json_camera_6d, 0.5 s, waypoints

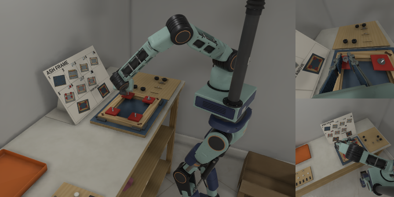R -111 -55 1458, 7 9 99, 99 9 -7, 22. Base. Camera 772, 4 -86 -50
{"arm": {"position": [-0.111, -0.055, 1.458], "rotation": [0.095, -0.992, 0.087, 0.993, 0.089, -0.073], "gripper": 0.022}, "base": [0.000, 0.000, 0.000]}

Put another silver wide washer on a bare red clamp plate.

{"arm": {"position": [-0.111, -0.050, 1.461], "rotation": [0.089, -0.993, 0.078, 0.993, 0.083, -0.077], "gripper": 0.018}, "base": [0.001, 0.001, 0.000]}
